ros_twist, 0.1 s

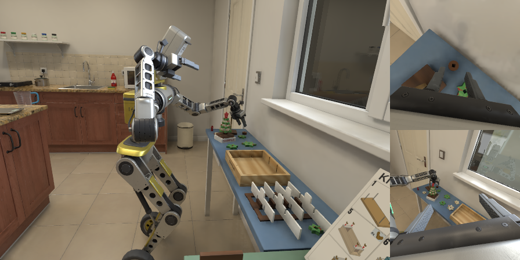R 230 -213 1236, 69 66 -29, 71 -56 42, 110. L 562 402 862, 44 29 -85, 60 -80 4, 48. Base. Camera 361 -1225 1276, -8 96 -28, 100 9 3

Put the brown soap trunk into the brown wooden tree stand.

right_twist: {linear: {x: 0.000, y: 0.000, z: 0.000}, angular: {x: 0.00, y: 0.00, z: 0.00}}
right_gripper: {position: 0.110}
left_twist: {linear: {x: 0.034, y: 0.030, z: -0.100}, angular: {x: -0.02, y: 0.05, z: 0.06}}
left_gripper: {position: 0.048}
cmd_vel: {linear: {x: 0.000, y: 0.000}, angular: {z: 0.00}}
